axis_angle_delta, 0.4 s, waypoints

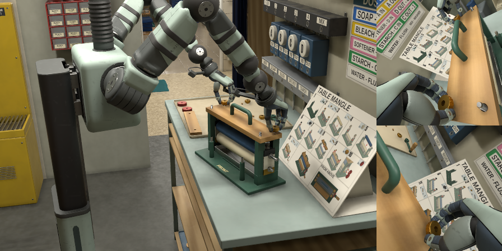R 530 -199 1062, 3 -2 -100, 95 32 2, 18, tips 13 24 104, 20 56 105, 4 55 106, -8 36 47. L 493 100 1061, 4 -6 -100, -76 65 -7, 18, tips 15 -23 104, 20 -54 105, 5 -53 105, -8 -36 47. Base. Camera -152 -1341 1605, 30 88 -38, 94 -34 -3

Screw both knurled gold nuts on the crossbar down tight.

right position: 0.0 0.1 0.0; rotation: -0.02 0.02 -1.00 16.3; gripper: 0.3; thumb: 0.3 2.0 -0.7; index: -0.2 -1.1 -0.3; middle: 0.0 -1.1 -0.4; ring: 0.0 0.0 0.0
left position: 0.1 0.2 0.0; rotation: 0.02 0.01 -1.00 15.9; gripper: 0.3; thumb: -0.2 -2.1 -0.7; index: -0.1 1.3 -0.4; middle: -0.1 0.7 -0.4; ring: 0.0 0.0 0.0
base: 0.0 0.0 0.0
